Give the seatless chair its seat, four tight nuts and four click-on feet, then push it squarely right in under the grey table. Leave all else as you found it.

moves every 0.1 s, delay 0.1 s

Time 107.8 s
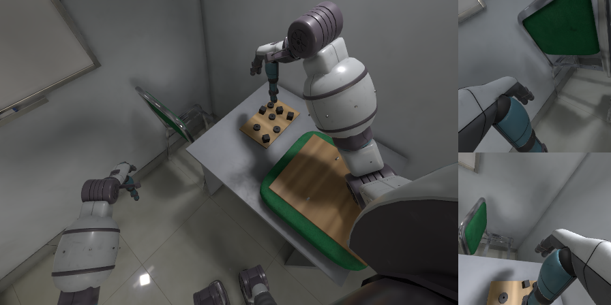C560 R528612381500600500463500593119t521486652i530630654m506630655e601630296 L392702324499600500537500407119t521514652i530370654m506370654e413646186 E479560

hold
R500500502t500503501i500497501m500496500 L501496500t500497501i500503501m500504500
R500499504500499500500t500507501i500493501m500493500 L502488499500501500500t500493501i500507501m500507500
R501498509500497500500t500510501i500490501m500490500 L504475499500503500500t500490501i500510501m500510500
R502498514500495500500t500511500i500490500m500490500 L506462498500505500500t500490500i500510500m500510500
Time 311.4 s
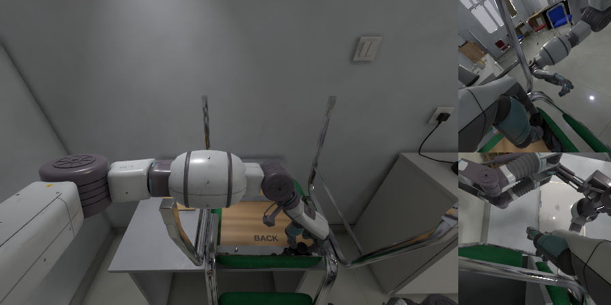C536 R579677303430537561429467438000t583618598i533601630m507605637e602650185 L553642326499600500403499526012t521465653i524419654m509445587e419575322 E500535

Lt498483496i503517496
Lt497483496i504517496
Lt498482496i505517495
Lt498480496i505518495
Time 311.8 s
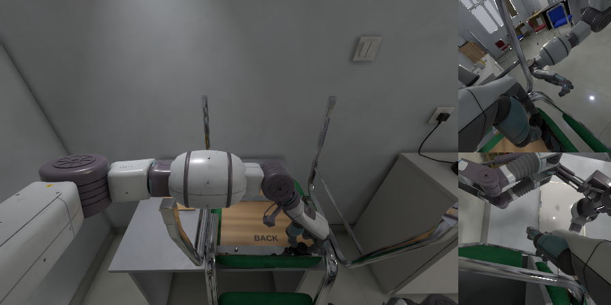C536 R579677303430537561429467438000t583618598i533601630m507605637e602650186 L553642326500600500403500526011t517464653i526420654m509445587e419575322 E500535

Lt499480496i504518495
Lt500479497i502519495
Lt502479497i501519495
Li499518495
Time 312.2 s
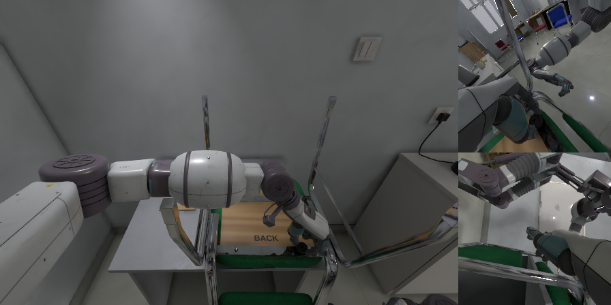C536 R579677303430537561429467438000t583618598i533601630m507605637e602650186 L553642326500600500403500526004t508459653i535424654m509445587e419575322 E500535

Lt497497500i503503500
Lt496501500i504500500
Lt496502500i504498499
Lt500504499i500496499
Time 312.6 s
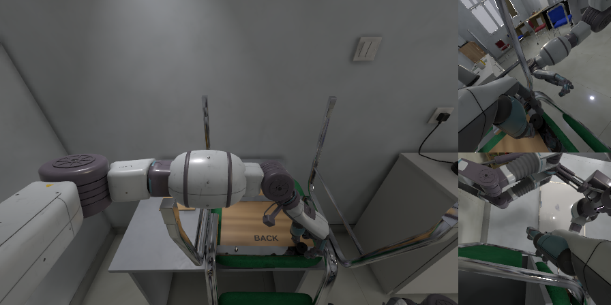C536 R579677303430537561429467438000t583618598i533601630m507605637e602650185 L553641326500600500403499526001t503457653i541426655m509445587e419575322 E500535

Lt507508500i493492500
Lt515510500i486491500
Lt516508500i484493500
Lt512501499i489500499
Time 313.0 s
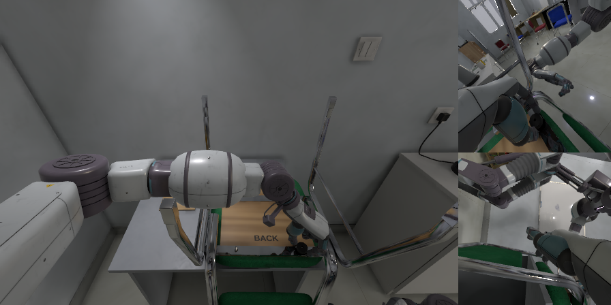C536 R579677303430537561429467438000t583618598i533601630m507605637e602650185 L553642326499600500403499526014t513465653i531417654m509445587e419575322 E500535

Lt506492498i496509498
Lt503484497i500516497
Lt503483497i502517497
Lt499484496i503517496
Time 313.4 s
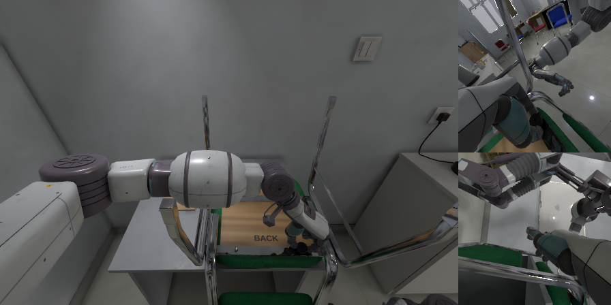C536 R579677303430537561429467438000t583618598i533601630m507605637e602650185 L553642326500600500403499526011t521464653i523419654m509445587e419575322 E500535

Lt498483496i504517495
Lt497482496i505517495
Lt497481496i505517495
Lt498480496i505518495
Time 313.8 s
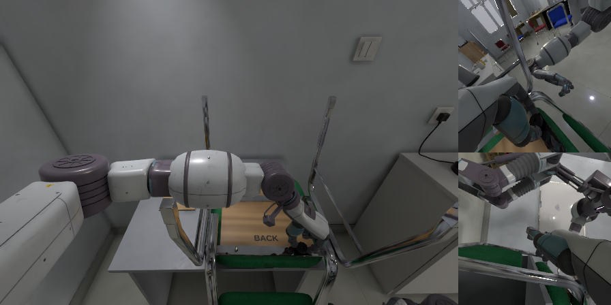C536 R579677303430537561429467438000t583618598i533601630m507605637e602650185 L553642326500600500403500526010t517463653i527420654m509445587e419575322 E500535

Lt499480496i504519494
Lt501479497i502520495
Lt502480497
Lt505481497i497518495
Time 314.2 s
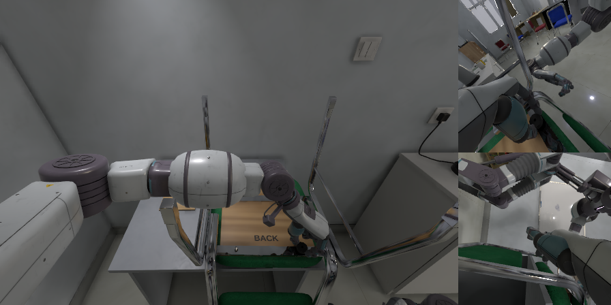C536 R579677303430537561429467438000t583618598i533601630m507605637e602650185 L553641326500600500403499526003t508458653i537424655m509445587e419575322 E500535

Lt496498499i503502499
Lt495501500i505499499
Lt497503500i502497499
Lt504507500i496494500
